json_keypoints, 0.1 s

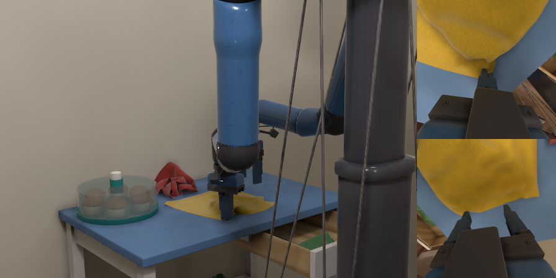R 504 -140 889, -1 -1 -100, 100 -7 0, 75. L 381 40 833, 0 0 -100, -91 -41 0, 2. Base. Camera -984 1012 1401, 81 -55 -20, -56 -83 -3
{"right": {"points": [504.7, -138.5, 1009.0, 456.6, -136.6, 889.2, 551.6, -142.8, 888.8]}, "left": {"points": [380.0, 40.3, 953.2, 370.5, 35.7, 833.2, 390.5, 44.7, 833.2]}, "base": [0.0, 0.0, 0.000]}

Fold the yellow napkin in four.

{"right": {"points": [484.5, -142.6, 1005.0, 437.5, -147.7, 885.5, 529.5, -140.4, 884.6]}, "left": {"points": [380.1, 40.6, 950.9, 369.3, 35.4, 830.9, 391.6, 45.3, 830.9]}}
